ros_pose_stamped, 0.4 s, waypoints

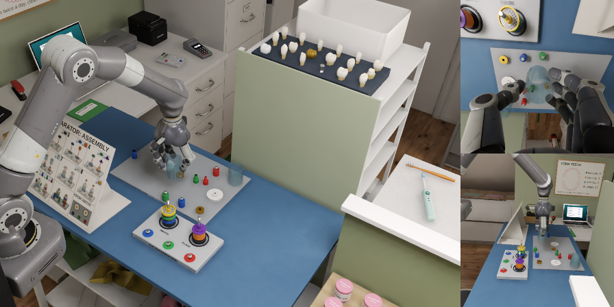R 615 -147 168, 5 1 -100, 13 99 2, 51, tips 0 -35 175, 30 29 177, 0 39 179, -30 30 177. Base. Camera -502 -842 1274, 71 31 -63, 44 -90 4
pose: {position: {x: 0.6152, y: -0.1475, z: 0.1680}, orientation: {x: 0.068, y: 0.997, z: 0.008, w: 0.025}}
gripper: {position: 0.0511}
thumb: {thumb_x: 0.0000, thumb_y: -0.0354, thumb_z: 0.1753}
index: {index_x: 0.0303, index_y: 0.0289, index_z: 0.1772}
middle: {middle_x: 0.0000, middle_y: 0.0390, middle_z: 0.1787}
ring: {ring_x: -0.0303, ring_y: 0.0295, ring_z: 0.1770}
base: {forward: 0.0000, left: 0.0000, turn_left: 0.000}

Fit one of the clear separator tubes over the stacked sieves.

pose: {position: {x: 0.4888, y: -0.1977, z: 0.1964}, orientation: {x: 0.072, y: 0.997, z: 0.012, w: 0.021}}
gripper: {position: 0.0366}
thumb: {thumb_x: 0.0000, thumb_y: -0.0278, thumb_z: 0.1737}
index: {index_x: 0.0303, index_y: 0.0288, index_z: 0.1772}
middle: {middle_x: 0.0000, middle_y: 0.0275, middle_z: 0.1767}
ring: {ring_x: -0.0303, ring_y: 0.0302, ring_z: 0.1767}
